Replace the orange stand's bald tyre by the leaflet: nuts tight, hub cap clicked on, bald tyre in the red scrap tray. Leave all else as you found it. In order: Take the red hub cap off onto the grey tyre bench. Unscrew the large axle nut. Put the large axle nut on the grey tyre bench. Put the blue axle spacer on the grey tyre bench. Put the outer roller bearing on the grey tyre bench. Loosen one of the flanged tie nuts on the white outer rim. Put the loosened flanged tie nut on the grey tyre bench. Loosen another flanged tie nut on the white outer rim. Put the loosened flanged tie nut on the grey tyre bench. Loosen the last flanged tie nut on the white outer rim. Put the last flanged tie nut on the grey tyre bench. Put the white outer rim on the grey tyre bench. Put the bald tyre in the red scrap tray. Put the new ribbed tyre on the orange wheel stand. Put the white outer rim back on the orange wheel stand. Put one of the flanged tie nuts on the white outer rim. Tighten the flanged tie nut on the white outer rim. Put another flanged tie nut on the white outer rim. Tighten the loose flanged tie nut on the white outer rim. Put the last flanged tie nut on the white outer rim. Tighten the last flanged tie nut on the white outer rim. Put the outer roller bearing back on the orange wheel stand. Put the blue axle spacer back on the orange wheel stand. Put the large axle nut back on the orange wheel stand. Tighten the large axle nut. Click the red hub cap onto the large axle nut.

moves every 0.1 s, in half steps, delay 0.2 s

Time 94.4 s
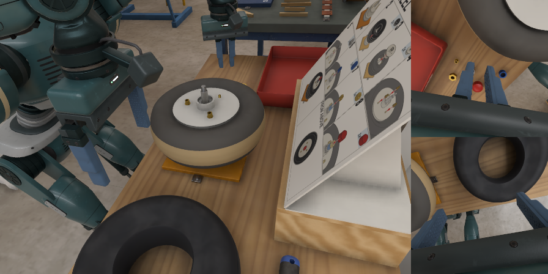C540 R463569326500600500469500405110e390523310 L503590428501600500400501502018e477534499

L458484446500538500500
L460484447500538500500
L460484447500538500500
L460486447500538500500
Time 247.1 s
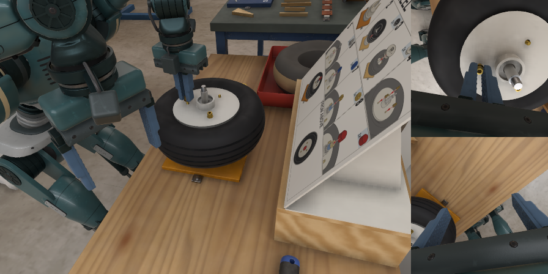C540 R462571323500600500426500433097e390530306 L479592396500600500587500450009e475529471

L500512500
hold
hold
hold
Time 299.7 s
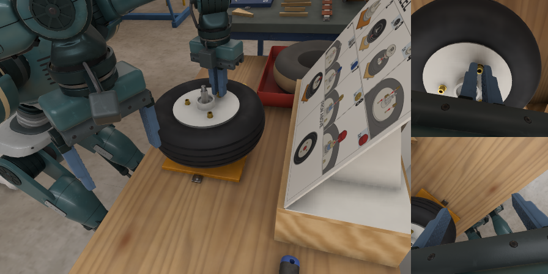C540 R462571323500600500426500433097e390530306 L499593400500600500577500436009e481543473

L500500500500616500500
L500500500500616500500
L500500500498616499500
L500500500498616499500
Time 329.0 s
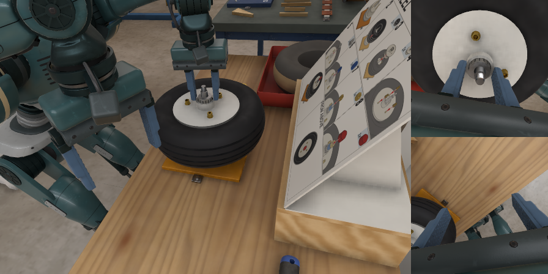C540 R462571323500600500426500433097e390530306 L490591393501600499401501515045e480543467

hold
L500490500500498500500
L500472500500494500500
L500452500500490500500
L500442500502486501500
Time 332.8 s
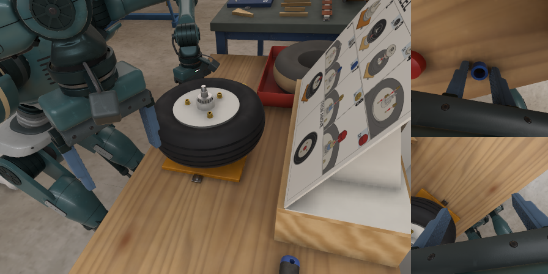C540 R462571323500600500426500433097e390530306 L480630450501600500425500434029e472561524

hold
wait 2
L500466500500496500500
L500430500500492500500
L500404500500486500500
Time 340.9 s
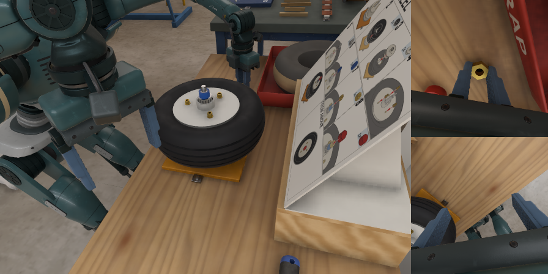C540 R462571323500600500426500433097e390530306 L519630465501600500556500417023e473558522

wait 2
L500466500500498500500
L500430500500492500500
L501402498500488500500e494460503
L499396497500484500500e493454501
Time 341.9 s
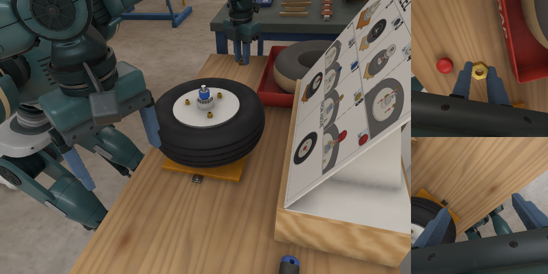C540 R462571323500600500426500433097e390530306 L518604463501600500566499425023e472549523

L464450413499482502500
L463462408500482500500
L460466404500482500500
L460466404500482500500
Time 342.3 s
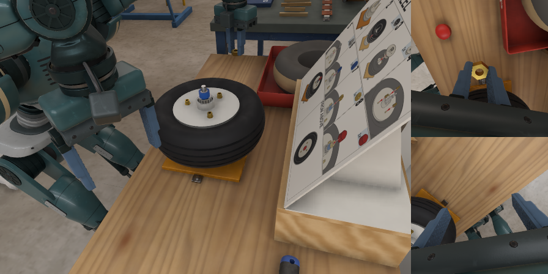C540 R462571323500600500426500433097e390530306 L512591448500600500575500434023e474542514

L460468404500482500500e509468428
L462468405500482500500e504466423
L462466405500482500500
L460466404498482499500
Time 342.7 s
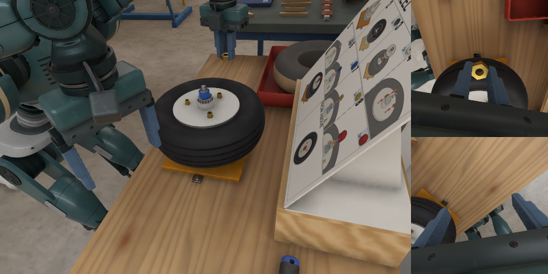C540 R462571323500600500426500433097e390530306 L503583425501600500584500446023e478534495

L460466404498482499500
L461470407500484500500
L464478413499484502500
L469488422497486501500
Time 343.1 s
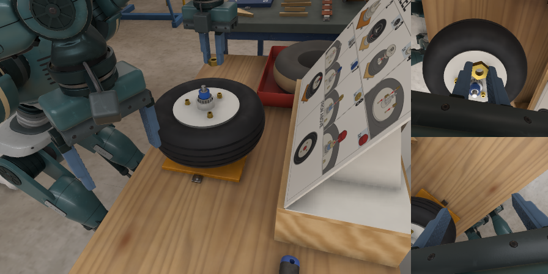C540 R462571323500600500426500433097e390530306 L496577407501600500590499456023e477530482

L479512446498488499500
L488534471500492500500
L497536489500494500500
L499522497
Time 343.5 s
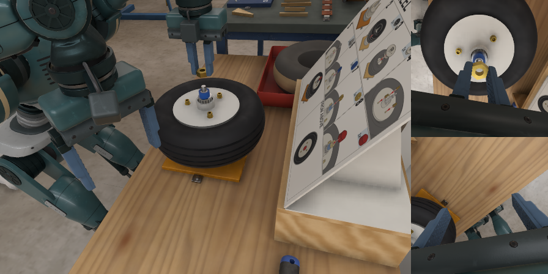C540 R462571323500600500426500433097e390530306 L490576393501600500594499465023e475529467

L500508500
hold
hold
hold
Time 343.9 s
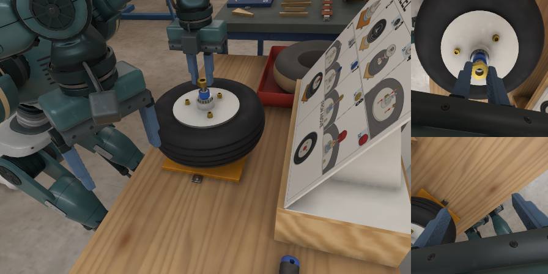C540 R462571323500600500426500433097e390530306 L490581393500600500594499467023e475531466

L500502500
L500506500
L500512500
L500516500
L500512500
hold
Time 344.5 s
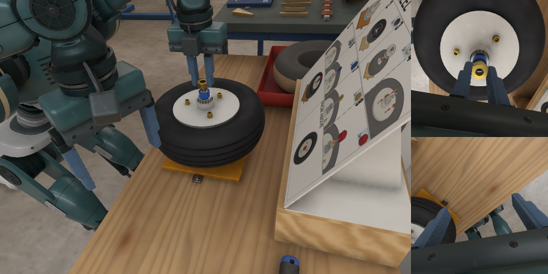C540 R462571323500600500426500433097e390530306 L490582393500600500594500467023e476531466

hold
L500506500500546500500
L500506500500594500500
L500506500500616500500
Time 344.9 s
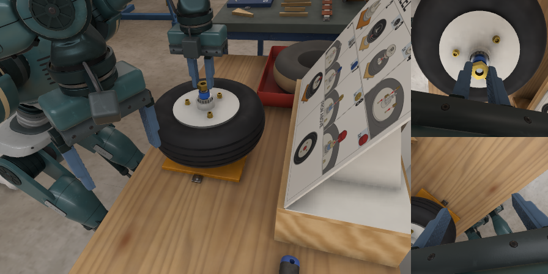C540 R462571323500600500426500433097e390530306 L490583393501600500593499464023e476531466

L500506500500618500500
L500506500500618500500
L500506500500618500500
L500506500500618500500
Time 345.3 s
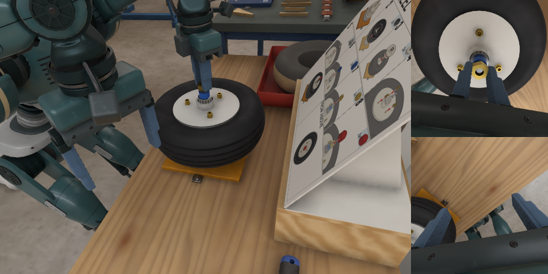C540 R462571323500600500426500433097e390530306 L490583393501600500539499408023e477535466

L500506500500618500500
L500506500500618500500
L499506502500618500500
L499506502500618500500
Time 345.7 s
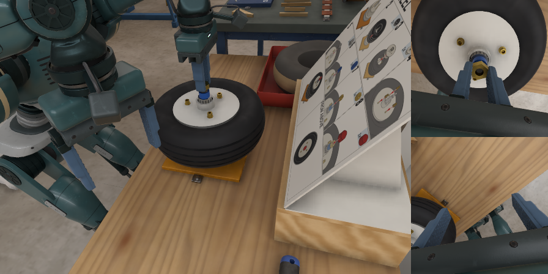C540 R462571323500600500426500433097e390530306 L490583393500600500449500414023e479539466

L499506502500618500500
L499506502500618500500e502508501
L500506500500620500500
L500506500500618500500
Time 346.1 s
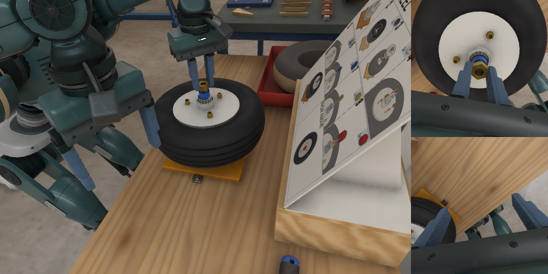C540 R462571323500600500426501433097e390530306 L490583393500600500405500470023e479541466

L500506500500618500500
L499506502500618500500
L500506500500618500500
L500506500500618500500
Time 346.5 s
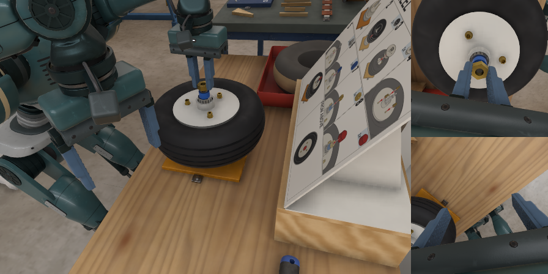C540 R462571323500600500426500433097e390530306 L490583393500600500414500551023e479543465

L500506500500618500500
L500506500500618500500
L500506500500618500500
L500506500500618500500
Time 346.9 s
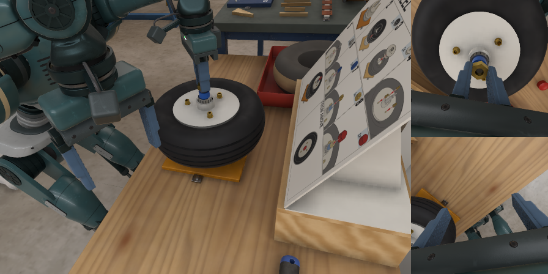C540 R462571323500600500426500433097e390530306 L490583393500600500491500600023e480545465

L500506500500610500512
L500506500500572500500
L500504500499524502500
L500500500499482502500
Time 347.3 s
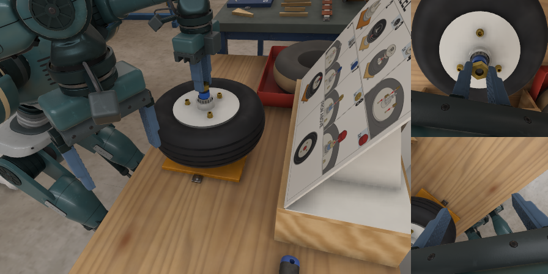C540 R462571323500600500426500433097e390530306 L490584393501600500558500581032e480547465

L500498500500452500500
L500500500500422500500
L500500500500398500500
L500500500500386500500
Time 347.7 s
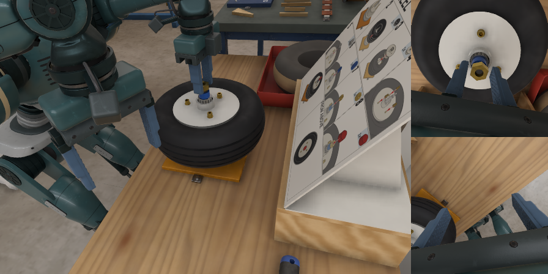C540 R462571323500600500426500433097e390530306 L490584393500600500540500592035e480547465

L500498500500384500500e498486504
L500498500500384500500
L500498500500384500500
L500502500500384500500
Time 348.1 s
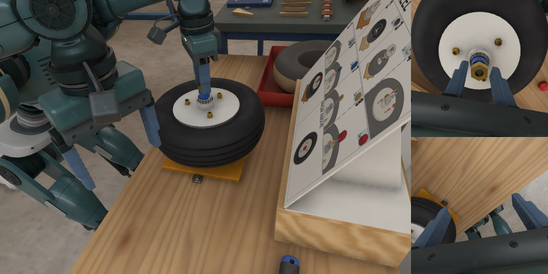C540 R462571323500600500426500433097e390530306 L490583393500600500452501588035e480544465

L500500500500382500500
L500500500500384500500
L502498501500384500500
L500500500500384500500
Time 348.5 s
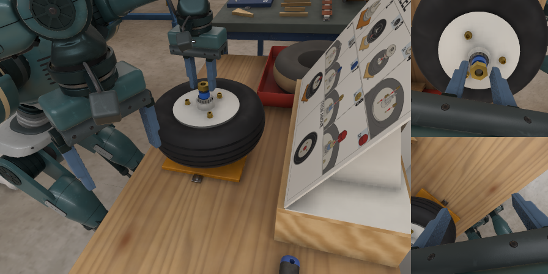C540 R462571323500600500426500433097e390530306 L490583393501600500403501523035e480543466

L500500500499382502500
L500500500499384502500
L502498501500384500500
L500498500500384500500e495480502
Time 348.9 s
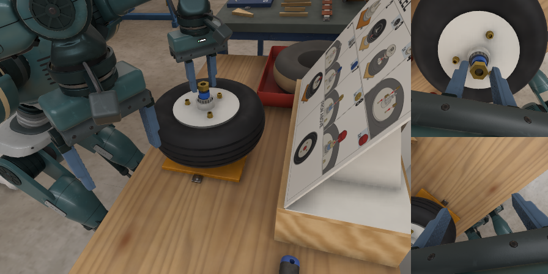C540 R462571323500600500426500433097e390530306 L490583393500600500412500452035e479541466

L500500500500384500500
L500500500502384501500
L500500500502382501500
L500500500500382500500
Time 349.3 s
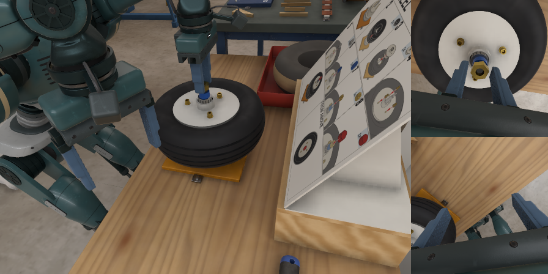C540 R462571323500600500426500433097e390530306 L490583393500600499477499403035e478538467

L500498500500384500500
L500500500500384500500
L500500500500384500500
L500500500500384500500
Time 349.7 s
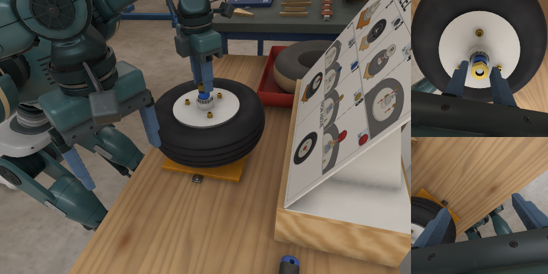C540 R462571323500600500426500433097e390530306 L490583393500600500557500418035e477535466

L500498500500392500465
L500498500500430500500
L500500500500470500500
hold
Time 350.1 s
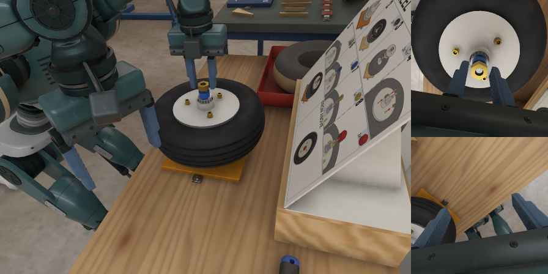C540 R462571323500600500426500433097e390530306 L490583393501600500598499482029e476532466

hold
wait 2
L500502500500522500500
L500502500500548500500
L500502500500580500500
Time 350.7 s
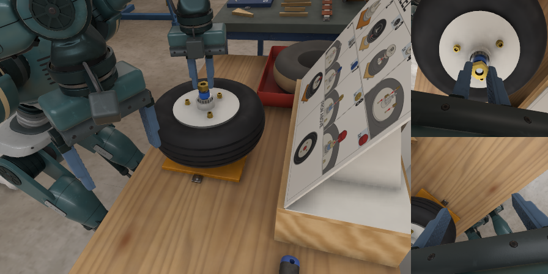C540 R462571323500600500426500433097e390530306 L490583393501600500599499486023e476531466

L500502500500602500500
L500502500500614500500
L500502500500616500500
L500502500500616500500
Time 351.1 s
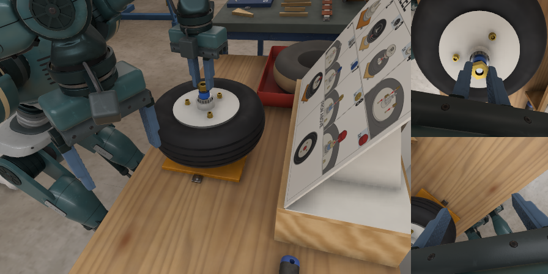C540 R462571323500600500426500433097e390530306 L490583393501600500580499440023e477533466

L500502500500616500500
L500502500500616500500
L500502500500616500500
L500502500500616500500
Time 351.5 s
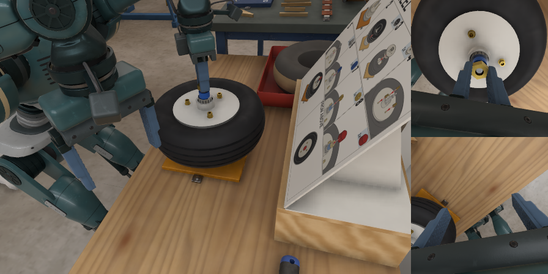C540 R462571323500600500426500433097e390530306 L490583393500600500499500400023e478538466

L500502500500616500500e502506501
L500502500500616500500
L499502502500618500500
L499502502500618500500
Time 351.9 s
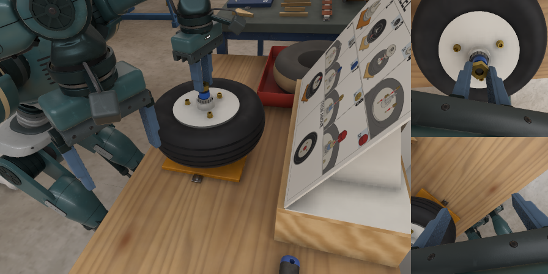C540 R462571323500600500426500433097e390530306 L490583393500600500433500426023e479540466

L500502500500616500500
L500502500500616500500
L500502500500616500500
L500502500500616500500
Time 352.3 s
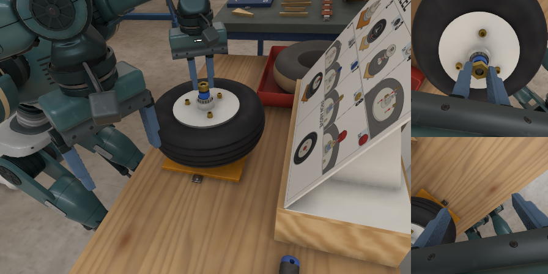C540 R462571323500600500426500433097e390530306 L490583393500600500401500510023e479542465

L500502500500616500500
L500502500500616500500
L500502500500616500500
L500502500500616500500
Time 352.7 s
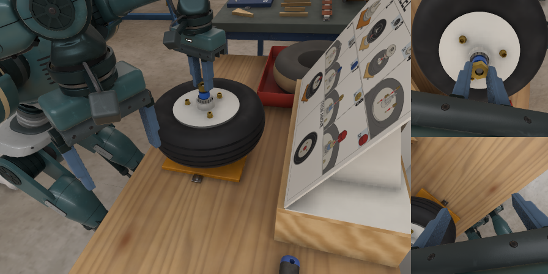C540 R462571323500600500426500433097e390530306 L490583393500600500433500574023e480544465

L500502500500616500500
L500502500500616500500
L500502500500610500512
L500502500500570500500e499494502
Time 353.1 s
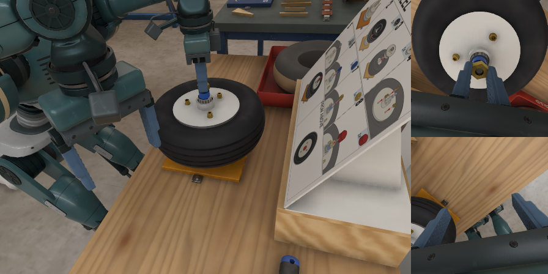C540 R462571323500600500426500433097e390530306 L490583393500600500510500600023e480546465

L500500500500524500500
L500498500500480500500e495478504
L500500500500452500500
L502500501500420500500
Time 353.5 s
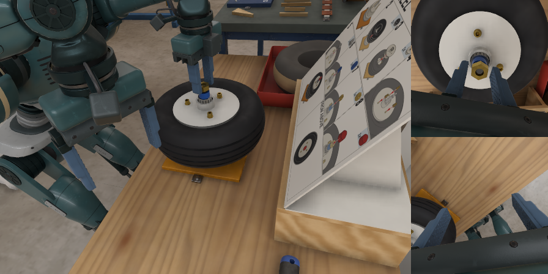C540 R462571323500600500426500433097e390530306 L490583393501600500557500582035e480546465

L500500500499398502500
L500498500500386500500
L500498500500384500500
L500500500500384500500
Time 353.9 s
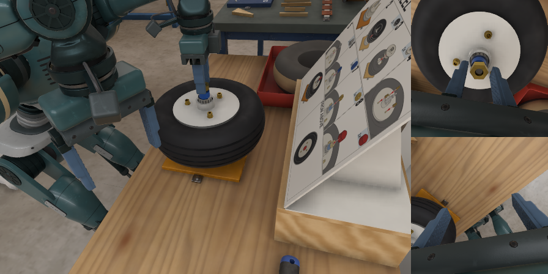C540 R462571323500600500426500433097e390530306 L490584393500600500509500600035e480543466

L500502500500384500500
L500500500500384500500e496482500
L500500500500384500500
L500500500500382500500
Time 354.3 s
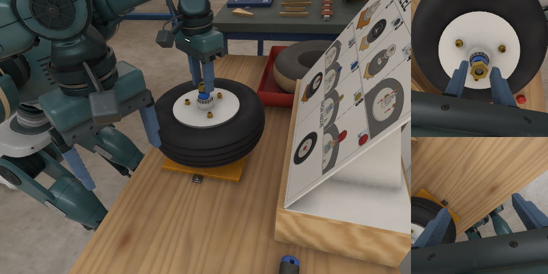C540 R462571323500600500426500433097e390530306 L490583393500600500432500574035e479541466

L500500500500384500500
L500500500500384500500
L500500500500384500500
L500500500500384500500
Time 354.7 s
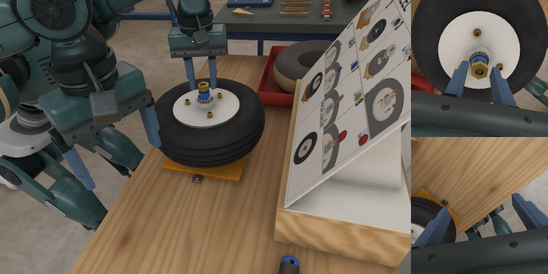C540 R462571323500600500426500433097e390530306 L490583393500600500401500489035e478537466

L500500500500384500500
L500500500500384500500
L500500500500384500500e491478500
L500500500500382500500
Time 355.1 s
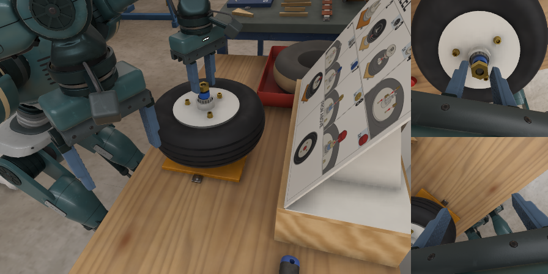C540 R462571323500600500426500433097e390530306 L490583393500600500441500419035e477534466

L500500500500384500500
L500500500500384500500
L500500500500384500500
L500500500500384500500
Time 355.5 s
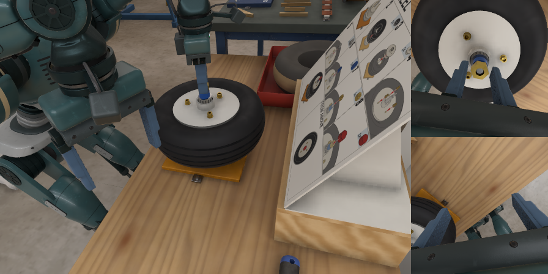C540 R462571323500600500426500433097e390530306 L490583393501600500511499401035e475531466

L500500500499384502500
L500500500499382502500
L500500500502390501465
L500498500502430501500
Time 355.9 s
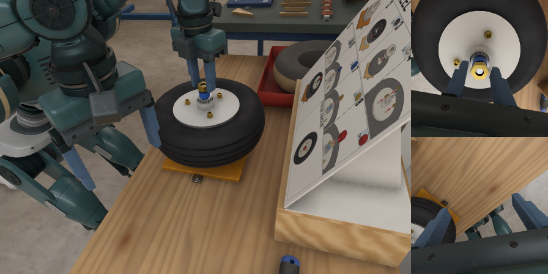C540 R462571323500600500426500433097e390530306 L490583393500600499587499450035e473526466

L500500500500472500500
hold
L500500500
hold
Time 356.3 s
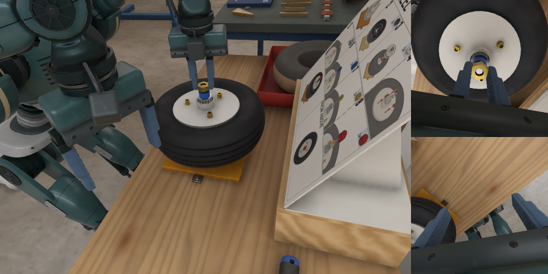C540 R462571323500600500426500433097e390530306 L490583393500600500600500491023e472524466

hold
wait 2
L500500500500522500500
L500500500500548500500
L500500500500578500500e506510501
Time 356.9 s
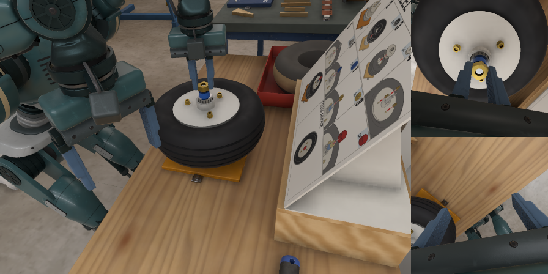C540 R462571323500600500426500433097e390530306 L490583393500600500599500485023e472525466

L500500500500600500500
L500500500500612500500
L500500500500616500500
L500500500500616500500
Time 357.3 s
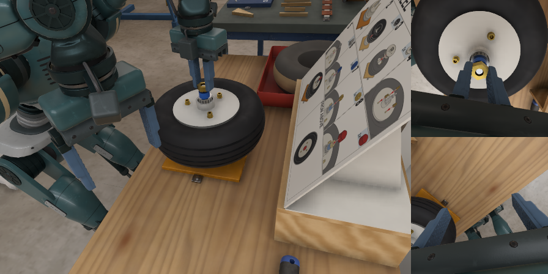C540 R462571323500600500426500433097e390530306 L490583393500600500569500427023e474528466

L498500499500616500500
L498500499498616499500
L500500500498616499500
L499500502500616500500
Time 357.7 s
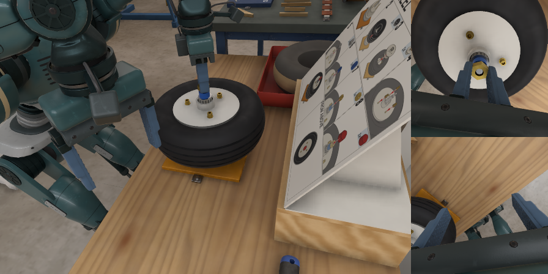C540 R462571323500600500426500433097e390530306 L490584393500600500492500400023e476532466

L499500502500616500500e504510500
L499500502500616500500
L499500502500616500500
L499500502500616500500
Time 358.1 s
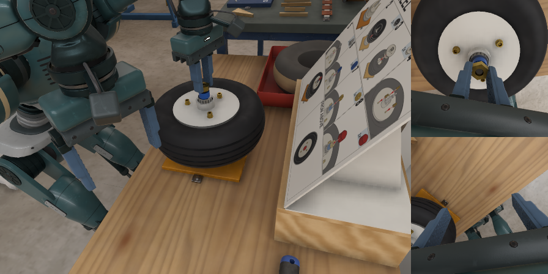C540 R462571323500600500426500433097e390530306 L490584392501600500421500438023e477535466

L499500502500616500500
L499500502500616500500
L499500502500614500500
L499500502500614500500
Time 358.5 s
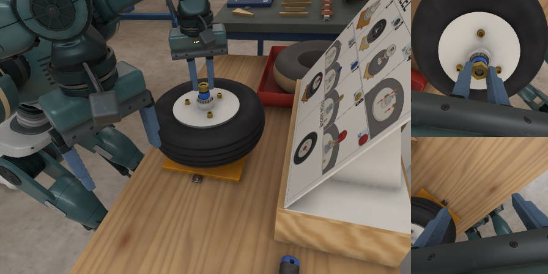C540 R462571323500600500426500433097e390530306 L490584392501600500400501507023e478538466

L499500502500616500500
L500500500500616500500
L502500501500616500500
L502500501500616500500e501504503
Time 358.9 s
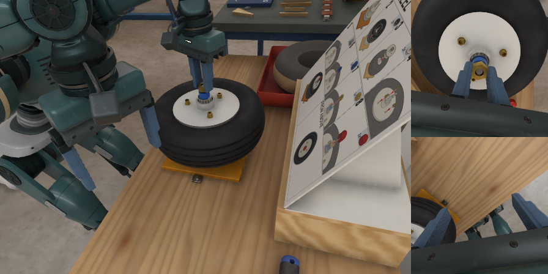C540 R462571323500600500426500433097e390530306 L490584393500600500446500584023e479542466

L502500501500614500500
L500500500500614500500
L500500500500608500512
L500500500500570500500
